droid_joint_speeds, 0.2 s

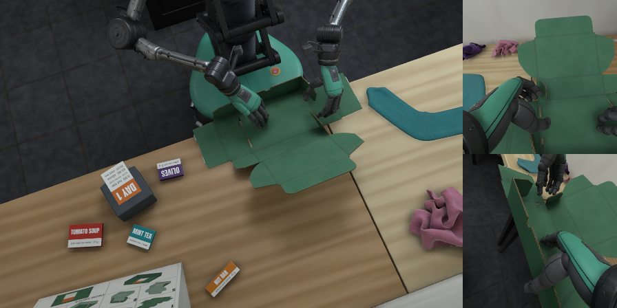R joints 35 45 -40 112 52 -68 2, 475 -132 821, -5 -5 -100, 73 68 -7, 96, tips 16 -9 123, 21 104 125, 4 106 125, -13 107 122, -28 104 102. L joints 33 26 -35 108 21 -67 68, 558 51 869, 13 -52 -85, -97 -25 0, 52, tips 15 -13 124, 21 -80 125, 4 -80 125, -12 -81 121, -28 -83 109. Torso joints 243. Base. Camera 1093 -338 2180, -34 7 -94, 34 94 -5

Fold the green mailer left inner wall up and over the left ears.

[0.00, 0.00, 0.00, 0.00, 0.00, 0.00, 0.00, 0.13, 0.000, 0.000, 0.000, 0.000, 0.000, 0.000, 0.000, 0.000, 0.000, 0.000, 0.000, 0.000, 0.000, 0.000, 0.000, 0.00, 0.00, 0.00, 0.00, 0.00, 0.00, 0.00, 0.46, 0.000, 0.000, 0.000, 0.000, 0.000, 0.000, 0.000, 0.000, 0.000, 0.000, 0.000, 0.000, 0.000, 0.000, 0.000, 0.000, 0.000, 0.000, 0.00]
